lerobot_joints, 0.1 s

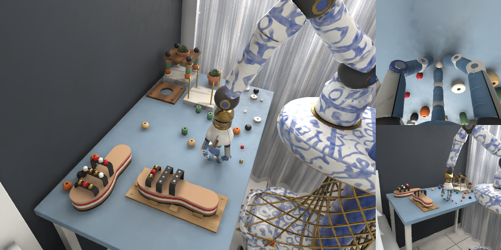R joints -45 45 -12 118 27 19 36, 385 227 794, 0 0 -100, 91 -41 0, 20, tips 0 -18 146, 15 9 146, -15 9 146. Torso joints 565. Base. Camera 228 874 1490, 29 -70 -65, -90 -43 6
{"j1.pos": -45.3, "j2.pos": 44.9, "j3.pos": -12.1, "j4.pos": 117.9, "j5.pos": 26.5, "j6.pos": 19.5, "j7.pos": 35.9, "grip.pos": 14, "thumb_x.pos": 0.0, "thumb_y.pos": -18.2, "thumb_z.pos": 146.2, "index_x.pos": 15.3, "index_y.pos": 8.8, "index_z.pos": 146.2, "middle_x.pos": -15.5, "middle_y.pos": 8.6, "middle_z.pos": 146.1, "t1.pos": 565.1, "forward.pos": 0.0, "left.pos": 0.0, "turn_left.pos": 0.0}

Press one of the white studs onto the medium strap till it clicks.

{"j1.pos": -45.0, "j2.pos": 45.3, "j3.pos": -11.8, "j4.pos": 117.8, "j5.pos": 26.6, "j6.pos": 19.0, "j7.pos": 35.7, "grip.pos": 9, "thumb_x.pos": 0.0, "thumb_y.pos": -14.2, "thumb_z.pos": 146.2, "index_x.pos": 11.3, "index_y.pos": 6.8, "index_z.pos": 146.2, "middle_x.pos": -11.5, "middle_y.pos": 6.6, "middle_z.pos": 146.1, "t1.pos": 564.7, "forward.pos": 0.1, "left.pos": 0.2, "turn_left.pos": 0.0}
